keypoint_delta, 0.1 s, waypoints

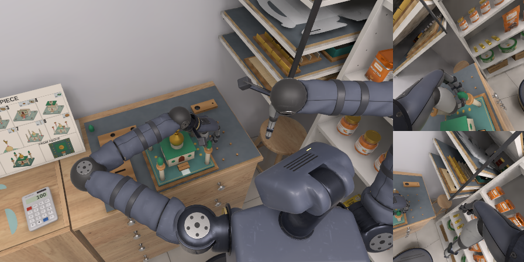R 234 633 534, 0 100 1, 47 0 88, 96, tips 15 -12 123, 21 106 124, 4 106 125, -13 107 122, -28 104 102. L 68 904 651, 5 100 1, -84 5 -55, 13, tips 16 -30 124, 23 -58 126, 6 -58 125, -10 -43 56, -22 -41 51. Base. Camera 1077, 2 79 61, 100 -2 0

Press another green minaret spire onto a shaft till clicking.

R498500503501499499502500498 L500509499507499508487501494t501481494i499510496m499508497r500500500l500500500 B500500500
